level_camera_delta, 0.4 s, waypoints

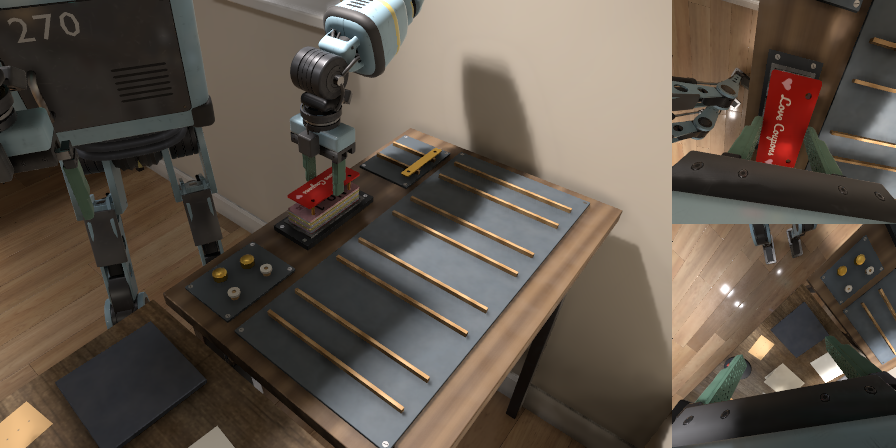R -358 372 460, 0 100 0, 95 0 32, 110. L -30 551 778, 1 100 0, 75 -1 -66, 57. Base. Camera 627, -1 64 77, 100 2 0

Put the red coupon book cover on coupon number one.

R500500500 L500505500500500500494 B500500500
